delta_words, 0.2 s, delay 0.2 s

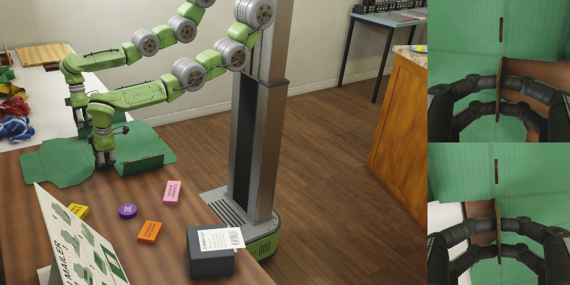R -492 754 1391, 14 96 -26, 48 -30 -83, 0, tips 19 -8 129, 18 6 130, -18 6 130, -18 -9 128. L -366 756 1170, -15 95 26, 47 30 -83, 0, tips 18 8 129, 18 -6 130, -18 -6 130, -18 8 128. Base. Camera 800, 2 50 87, 100 -3 0

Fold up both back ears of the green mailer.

R right 12 up 4 near 22 tipaway 4 tipleft 2 open 1t500499500i500501500m500500501r500501500 L left 13 up 5 away 21 tipnear 5 tipright 2 open 1t500500500i500499500m500500501r500499500 B500500500
